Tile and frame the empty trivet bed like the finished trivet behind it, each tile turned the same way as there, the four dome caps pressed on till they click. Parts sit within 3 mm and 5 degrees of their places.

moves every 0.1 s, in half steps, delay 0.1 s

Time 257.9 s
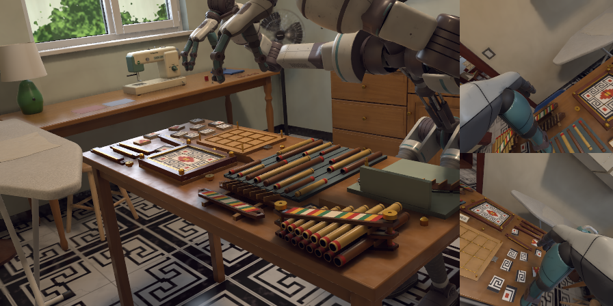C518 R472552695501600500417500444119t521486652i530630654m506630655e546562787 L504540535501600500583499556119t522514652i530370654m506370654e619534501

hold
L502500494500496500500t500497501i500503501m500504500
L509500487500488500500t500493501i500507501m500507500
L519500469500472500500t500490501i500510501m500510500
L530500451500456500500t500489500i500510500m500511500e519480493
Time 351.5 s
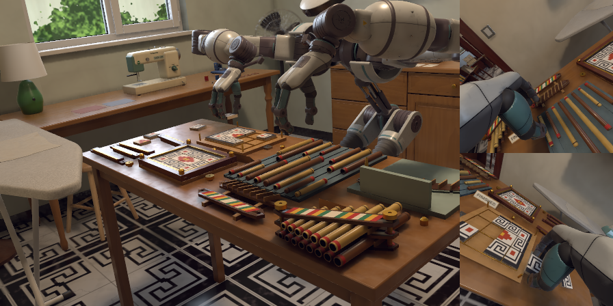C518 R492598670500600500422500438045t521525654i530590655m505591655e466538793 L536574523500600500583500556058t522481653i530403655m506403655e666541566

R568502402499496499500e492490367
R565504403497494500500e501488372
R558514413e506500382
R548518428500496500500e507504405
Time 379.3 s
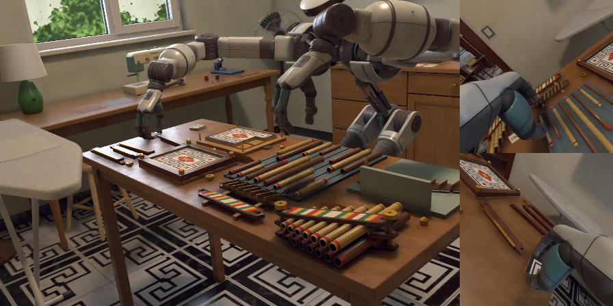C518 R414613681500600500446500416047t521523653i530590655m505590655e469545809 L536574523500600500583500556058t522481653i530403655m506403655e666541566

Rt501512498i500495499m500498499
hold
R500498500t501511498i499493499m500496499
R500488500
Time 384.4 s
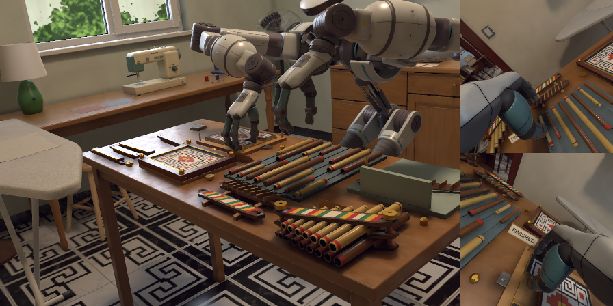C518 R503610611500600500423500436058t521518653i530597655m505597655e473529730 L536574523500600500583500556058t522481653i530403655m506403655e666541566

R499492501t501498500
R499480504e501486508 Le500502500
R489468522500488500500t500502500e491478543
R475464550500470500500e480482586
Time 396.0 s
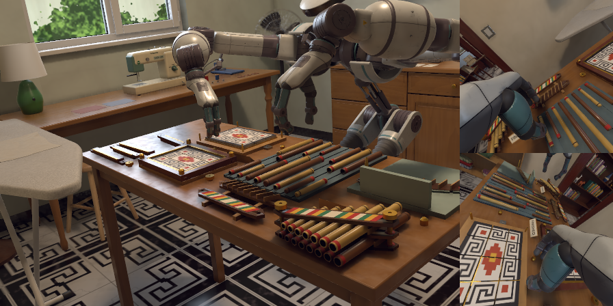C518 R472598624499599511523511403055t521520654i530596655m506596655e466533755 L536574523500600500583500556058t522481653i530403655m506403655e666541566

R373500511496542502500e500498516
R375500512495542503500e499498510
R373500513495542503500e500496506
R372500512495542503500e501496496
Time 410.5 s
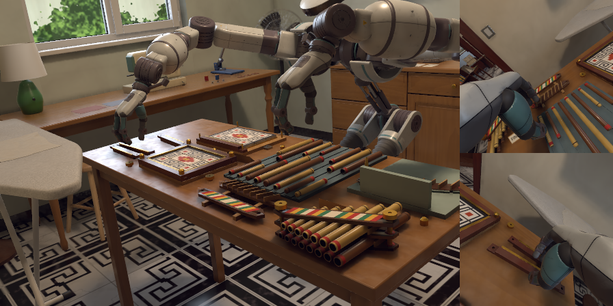C518 R405605640500600500427500432035t521531653i530586654m506585654e467525763 L536574523500600500583500556058t522481653i530403655m506403655e666541566

R507514498500502500500e493524505
R501520501e493526507
R497516500
R500516500
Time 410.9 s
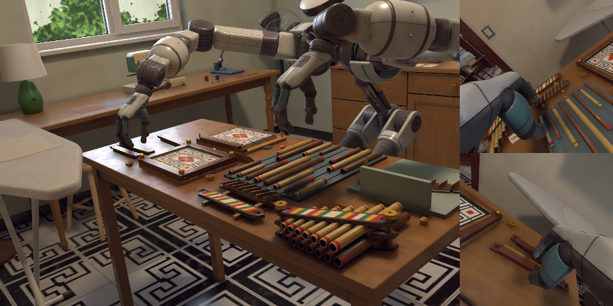C518 R406608640500600500426500433035t521531653i530586654m506585654e466528763 L536574523500600500583500556058t522481653i530403655m506403655e666541566

R500510500
R500506500
R500504500
R500502500
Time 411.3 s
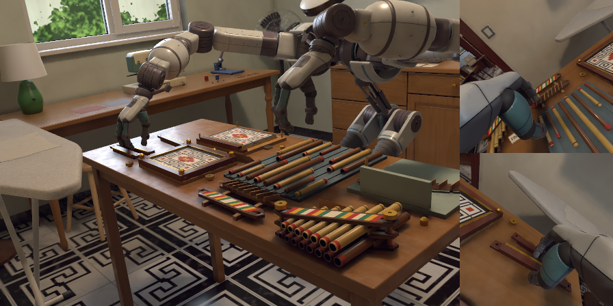C518 R406610640500600500426500433034t521531653i530586654m506585654e465530763 L536574523500600500583500556058t522481653i530403655m506403655e666541566

hold
Rm500501501
hold
R503500503
R506500505
R510500509
R513500512
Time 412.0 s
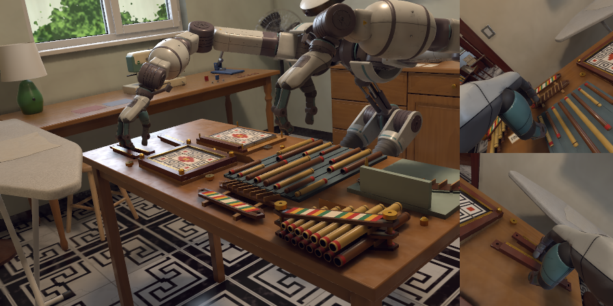C518 R406610640500600500426500433035t521531653i530586654m506586655e465530764 L536574523500600500583500556058t522481653i530403655m506403655e666541566

R510500509
R503500503
R497500495
R494502492
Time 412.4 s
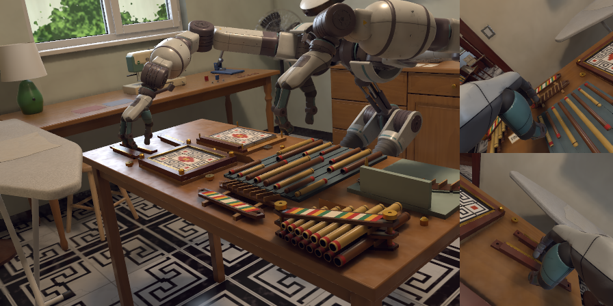C518 R408610642500600500426500433035t521531653i530586654m506586655e465529766 L536573523500600500583500556058t522481653i530403655m506403655e666541566

R494502495
hold
R499502499
R499504499
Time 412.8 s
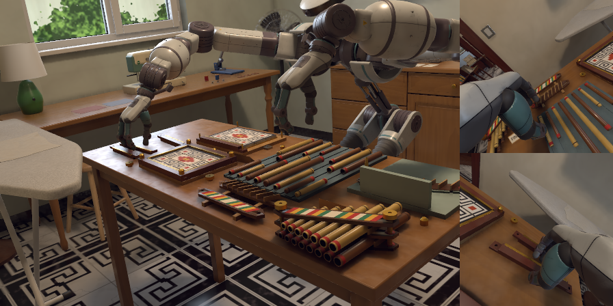C518 R407611641500600500426500433035t521531653i530586654m506586655e465530765 L536574523500600500583500556058t522481653i530403655m506403655e666541566

R499506499
hold
hold
R500502500501500499500t500501500i500499500m500497499
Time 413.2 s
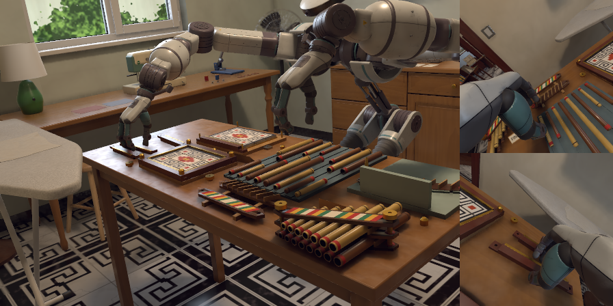C518 R407611641500600500426500433035t521531653i530586654m506586655e465530765 L536574523500600500583500556058t522481653i530403655m506403655e666541566

Rt500505500i500495500m500494499
Rt500508500i500492500m500491500
Rt500510500i500490500m500496500
Rt500500501i500495500m500496500
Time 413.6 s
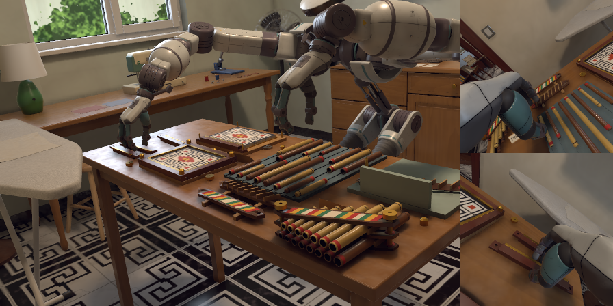C518 R407611641500600500426501433023t521536653i530580655m506579655e465530764 L536574523500600500583500556058t522481653i530403655m506403655e666541566

Rt500500499i500500499m500499500
Rt501505498i500497499m500497499
Rt501512496i500494498m500497498
R500498500t501515496i499492498m500495498
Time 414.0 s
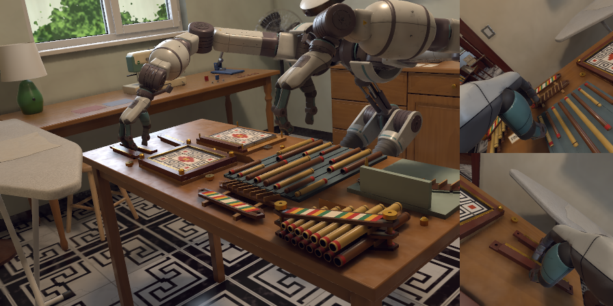C518 R407612641501600500426501433021t521536653i530578654m506578655e465531764 L536574523500600500583500556058t522481653i530403655m506403655e666541566

R501486501e503488503
R504470501t501513497e506478505
R523448501499500501500e508466512
R547440501
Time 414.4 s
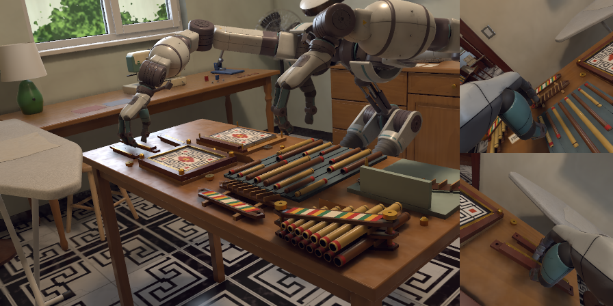C518 R409606641500600500426500433020t521538653i529578654m505578654e466527766 L536574523500600500583500556058t522481653i530403655m506403655e666542566

R578438502
R607460506e504488541
R619480507e502494534
R619496507e506484527
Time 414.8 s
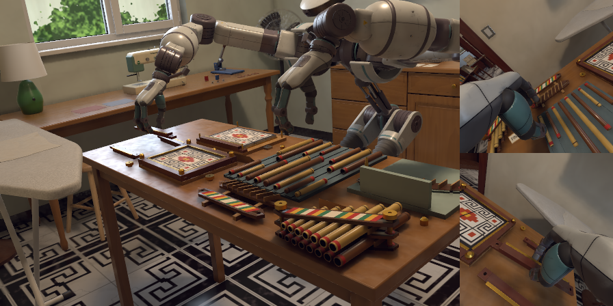C518 R426597642499600499426499433020t521538653i529578654m505578654e467522772 L536573523500600500583500556058t522481653i530403655m506403655e666541566

R624500505501502499500e500504521
R625502507
R624502505
R624500505
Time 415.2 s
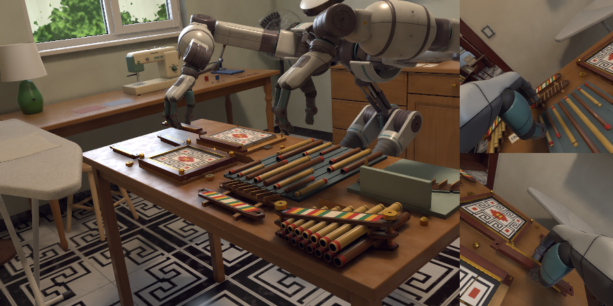C518 R452597644499600500425499434020t521538653i529578654m505578654e468522777 L536574523500600500583500556058t522481653i530403655m506403655e666541566

R625500507e506480487
R624502505e503484484
R624502505e496508478
R624500505e495510469
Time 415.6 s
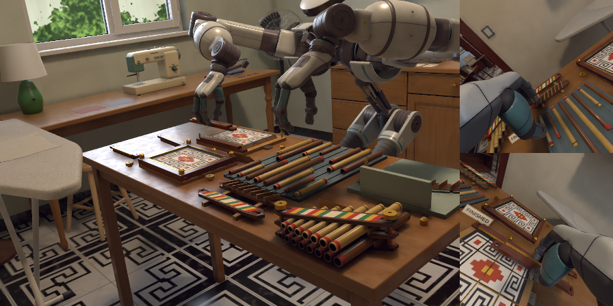C518 R482597647499600500425499434020t521538653i529578654m505578654e468520774 L536573523500600500583500556058t522481653i530403655m506403655e666541566

R624502505501500499500e499498459
R622502504e505482449
R614506504e507482444
R598508504e507488444
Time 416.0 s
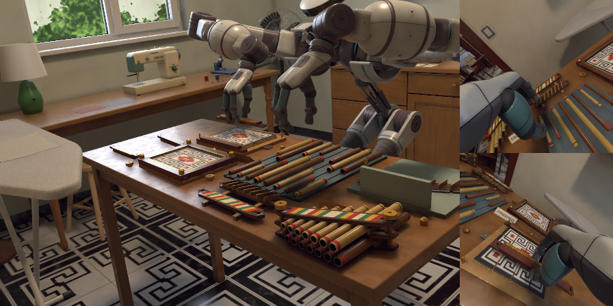C518 R504597648499600500425499434020t521538653i529578654m505578654e468519767 L536574523500600500583500556058t522481653i530403655m506403655e666541566

R567510503e506492457
R538512502e504498471
R516508500e501502487
Re500500497
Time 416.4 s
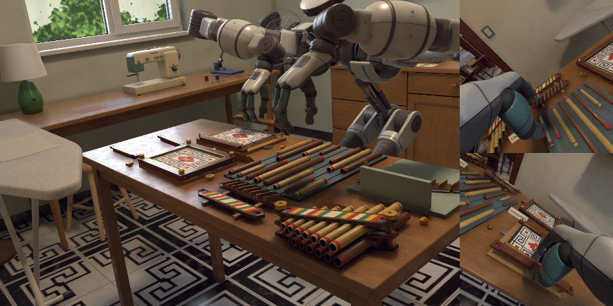C518 R517599649500600500425500434020t521538653i529578654m505578654e470517758 L536574523500600500583500556058t522481653i530403655m506403655e666541566

hold
Rt500512497i500492498
hold
R500502500499502499500
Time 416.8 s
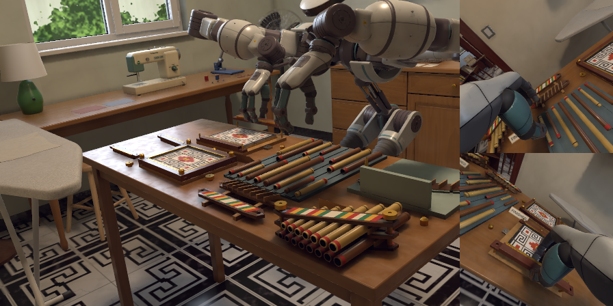C518 R517599649500600500425500434020t521538653i529578654m505578654e470517758 L536574523500600500583500556058t522481653i530403655m506403655e666541566

hold
R500504500
R500504500
R500508500
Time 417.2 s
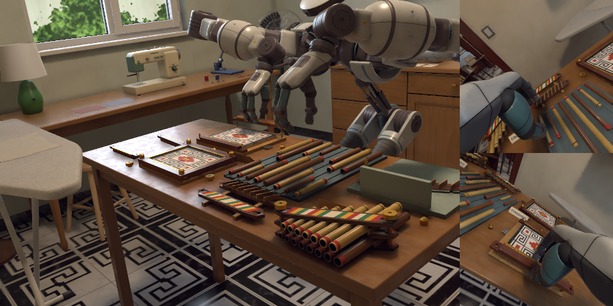C518 R517600649501600500425500434020t521537653i529578654m505578654e469517758 L536574523500600500583500556058t522481653i530403655m506403655e666541566

R500508500
R500508500
R500506500
R500504500
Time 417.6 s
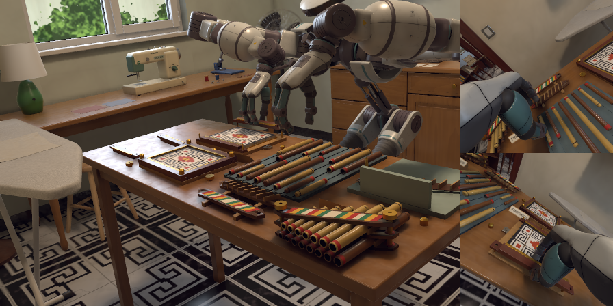C518 R517602649501600500425500434020t521537653i529578654m505578654e469519757 L536574523500600500583500556058t522481653i530403655m506403655e666541566

hold
hold
R500506500497500497500
R499512501496500496500
R497518503496500496500
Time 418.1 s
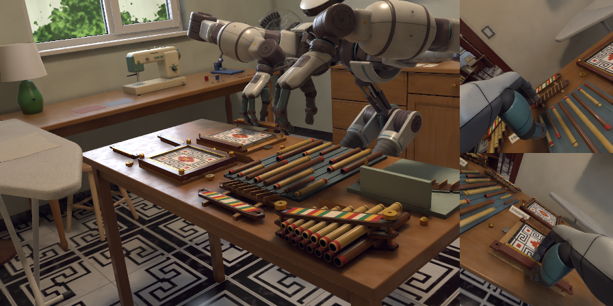C518 R517602649501600499425500434020t521538653i529578654m505578654e469520758 L536574523500600500583500556058t522481653i530403655m506403655e666541566

R499520501497500497500
R501516501
R501508501
R500502500
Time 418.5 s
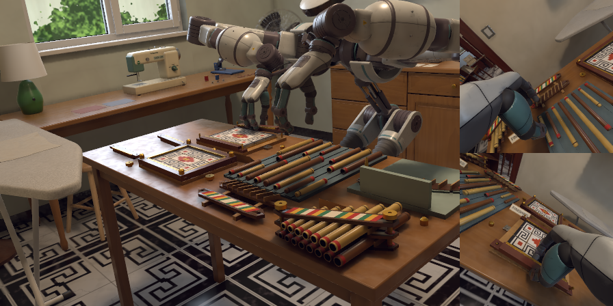C518 R517606649503600497424501434020t521538653i529578654m505578654e467523759 L536574523500600500583500556058t522481653i530403655m506403655e666541566

hold
hold
R500500500500500497500t500509498i500494498m501496499
Rt500503499i500498499m500499499
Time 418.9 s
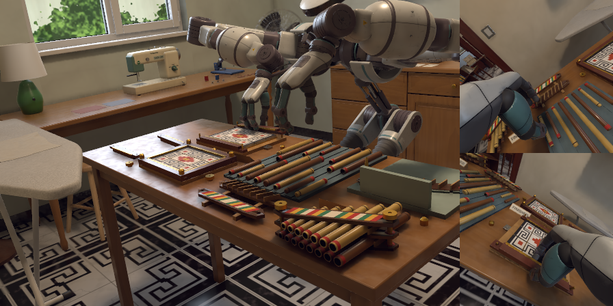C518 R517606649503600497424500434020t521538653i529578655m505578654e467524759 L536574523500600500583500556058t522481653i530403655m506403655e666541566

R500500500500500500500t500499500i500501500m500501500
hold
Rt500499500i500501500m500501500
Ri500501500m500501500
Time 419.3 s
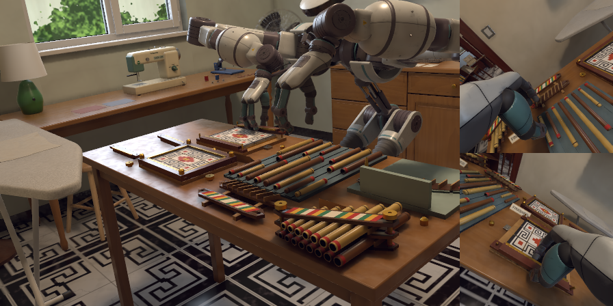C518 R517607649504600497424501435023t521536653i529579655m505579654e467524759 L536574523500600500583500556058t522481653i530403655m506403655e666541566

Rt500497500i500503500m500504500
Ri500504500m500504500
hold
hold
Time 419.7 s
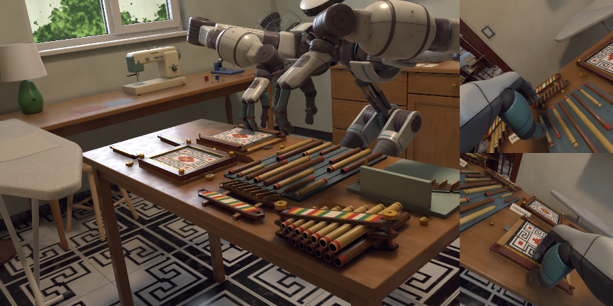C518 R517607649504600497424501434029t521533653i530583655m505583654e467524759 L536574523500600500583500556058t522481653i530403655m506403655e666541566

R499488501t501499500i500501500m500501500e503486505
R492476501t501498500i500502500m500502500e506482508
R467466495e504480525
R436466491t500498500
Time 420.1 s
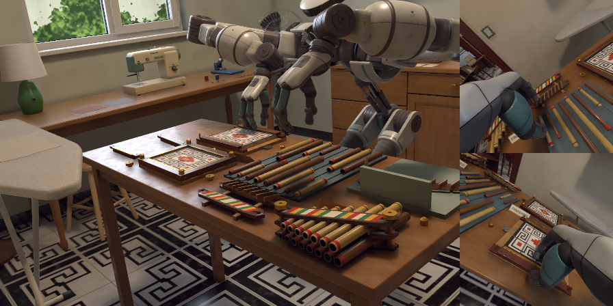C518 R516603649504600497424501434032t521532653i530585654m505585654e468521762 L536574523500600500583500556058t522481653i530403655m506403655e666541566

R407474487
R389486484501502501500e495510541
R381496483e496510534
R381498483501500501500e497510527
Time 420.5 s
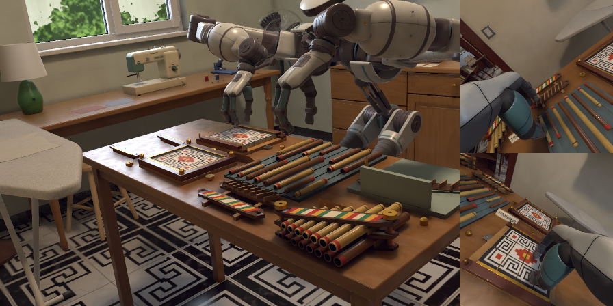C518 R498599646504600497424501435034t521530653i530585655m505585654e467522769 L536574523500600500583500556058t522481653i530403655m506403655e666541566

R383500484e496516523
R380500485500500503500e495518514
R380500485e496516504
R381500483e497512497
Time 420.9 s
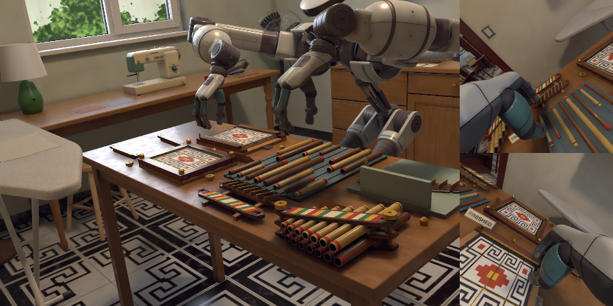C518 R473598642504600499424502435034t521530653i530585655m505585654e467525773 L536574523500600500583500556058t522481653i530403655m506403655e666541566

R383502482500502503500
R383502482
R383500482e496514480
R383500484500500503500e497512476
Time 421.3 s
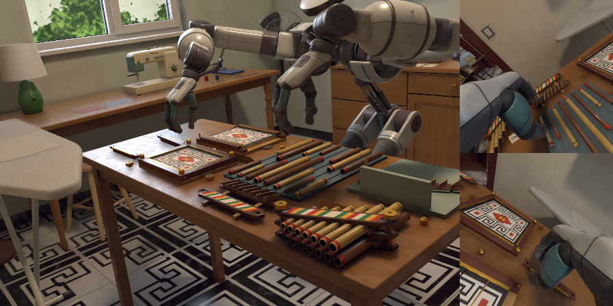C518 R445599637503600499424502435034t521530653i530585655m505585654e465529770 L536574523500600500583500556058t522481653i530403655m506403655e666541566

R381498483e497514468
R383502482e496520462
R381500480e497520455
R387510483500502503500
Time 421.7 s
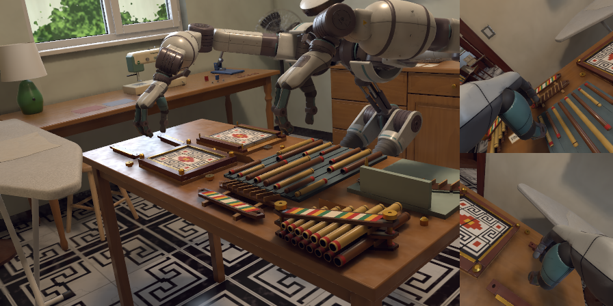C518 R422598634502600500424502435034t521530653i530585655m505585654e465531764 L536573523500600500583500556058t522481653i530403655m506403655e666541566

R397514484
R417522485
R447526490499500504500
R476524494e500508484
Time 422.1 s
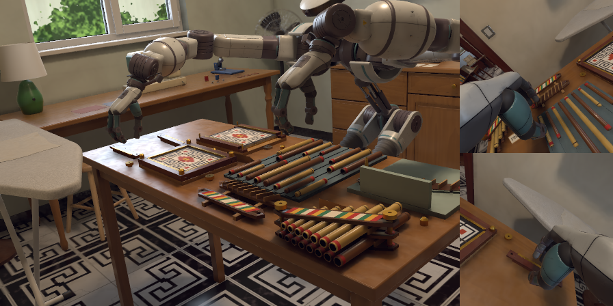C518 R401601630502600500424502436034t521530653i530585655m505585654e465538754 L536574523500600500583500556058t522481653i530403655m506403655e666541566

R493514496500500503500e501504493
Re501500499
hold
hold
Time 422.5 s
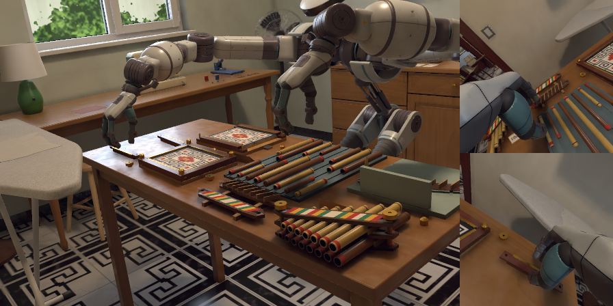C518 R397604630501600500424500436034t521530653i530585655m505585654e465540751 L536574523500600500583500556058t522481653i530403655m506403655e666541566

R499508501
R497518503500502500500
R499526501
R500528500
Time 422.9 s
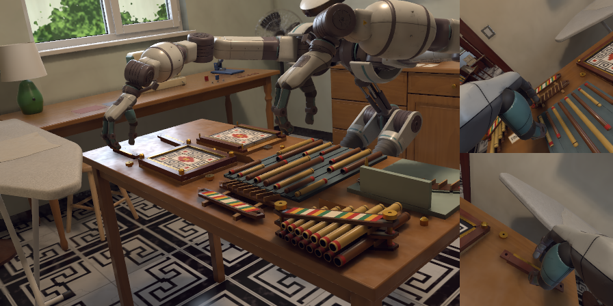C518 R397606630500600500423500436034t521530653i530585655m505585654e465541751 L536574523500600500583500556058t522481653i530403655m506403655e666541566

R500524500
R500516500
R500508500
hold
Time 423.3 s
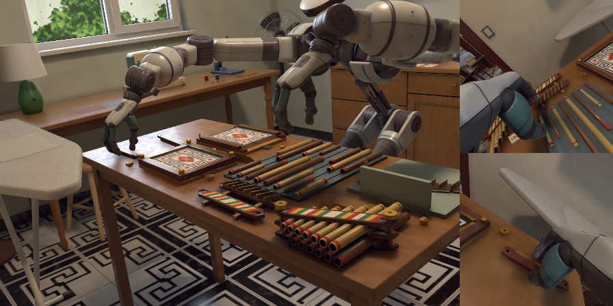C518 R397611630500600500423500436034t521530653i530585655m505585654e465543751 L536574523500600500583500556058t522481653i530403655m506403655e666541566

hold
hold
Rt500503500i500497500m500496500
Rt500507500i500493500m500493500
Rt500510500i500490500m500490500
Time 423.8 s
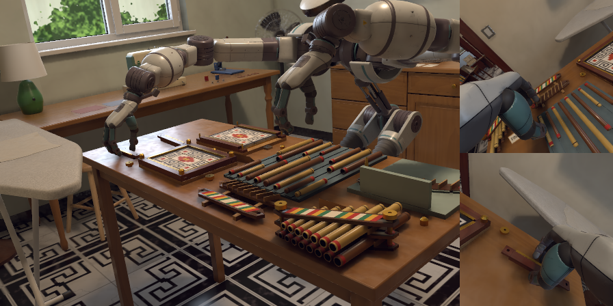C518 R397611630500600500423500436031t521532653i530584655m505583654e465543751 L536574523500600500583500556058t522481653i530403655m506403655e666541566

Rt500506500i500495500m500495500
Rt500498500m501500500
Rt500504499i500497499m501498499
Rt501510497i500494498m500496498
Rt501515496i500492497m500495498
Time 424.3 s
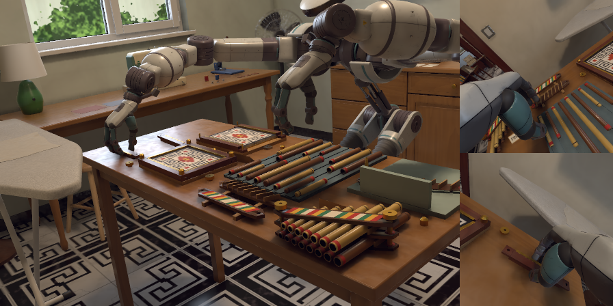C518 R397611630500600500423500436023t521535653i530578655m506579655e465543751 L536574523500600500583500556058t522481653i530403655m506403655e666541566

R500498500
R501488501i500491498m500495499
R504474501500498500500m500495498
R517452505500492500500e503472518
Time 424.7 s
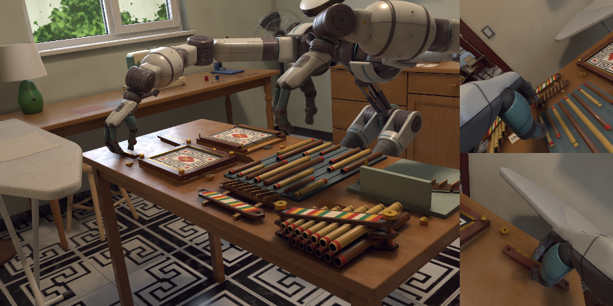C518 R397611630500600500423500436020t521537653i530577654m506578655e465543752 L536574523500600500583500556058t522481653i530403655m506403655e666541566

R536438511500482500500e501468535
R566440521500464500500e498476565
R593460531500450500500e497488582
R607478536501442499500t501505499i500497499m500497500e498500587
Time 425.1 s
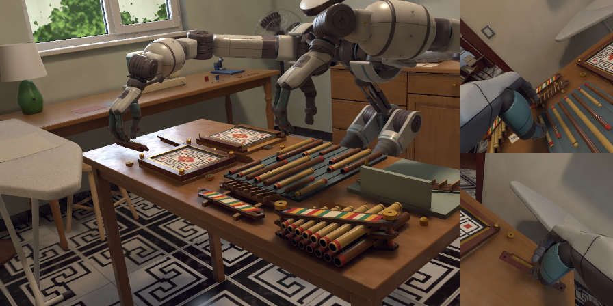C518 R407599633500600500436500423003t522548650i530569653m506573653e464537764 L536574523500600500583500556058t522481653i530403655m506403655e666541566

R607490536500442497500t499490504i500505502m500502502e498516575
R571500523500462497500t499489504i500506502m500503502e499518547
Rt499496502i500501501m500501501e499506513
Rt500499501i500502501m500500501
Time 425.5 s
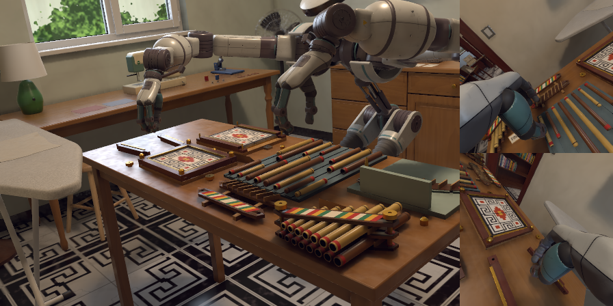C518 R424596640499600500463499407011t522542653i530572654m506574654e464539774 L536573523500600500583500556058t522481653i530403655m506403655e666541566

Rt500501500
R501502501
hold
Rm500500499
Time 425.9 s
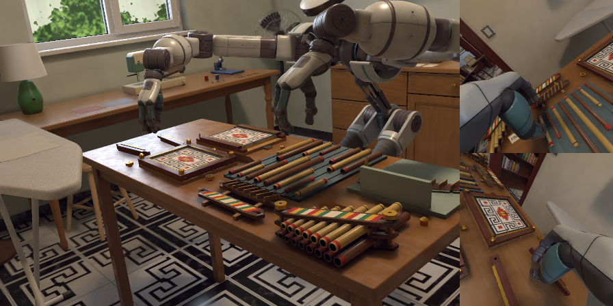C518 R425597639500600500464500407012t522542653i530574655m506574655e464539774 L536574523500600500583500556058t522481653i530403655m506403655e666541566

hold
R496500499500502500500t500498500i500502500m500502500
R486500495500508500500t500494500i500505500m500506500
R470500492500516500500t500491500i500508500m500509500
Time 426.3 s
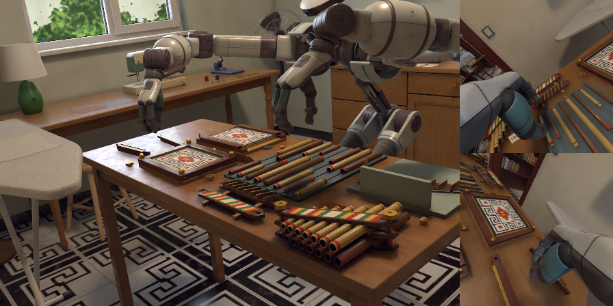C518 R424597639500600500464500407012t521542653i530575655m506575654e464539774 L536574523500600500583500556058t522481653i530403655m506403655e666541566

R444504485500530500500t500490500i500509500m500509500
R422508479500542500500i500507500m500506500e501490450
R416518477500544500500e502492440
R427524480500540503500e502496443
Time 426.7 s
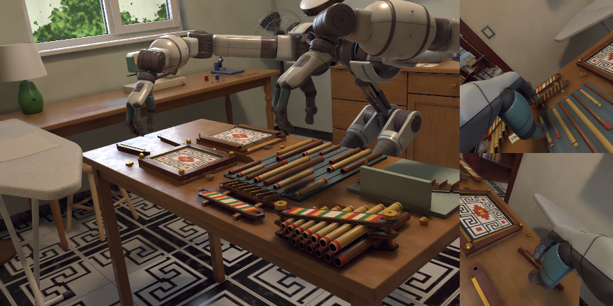C518 R414597636501600500446500416033t521531653i530584655m506585654e464538767 L536573523500600500583500556058t522481653i530403655m506403655e666541566

R452526487500526503500
R478522494500512503500
R493514499
R497504500
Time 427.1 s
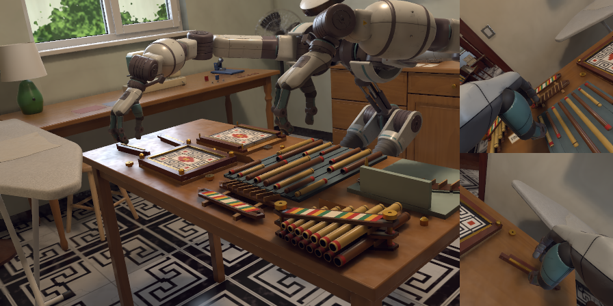C518 R403603633501600500430501429035t521530653i530586655m506585654e464539758 L536574523500600500583500556058t522481653i530403655m506403655e666541566

hold
hold
R500514500
R499526499
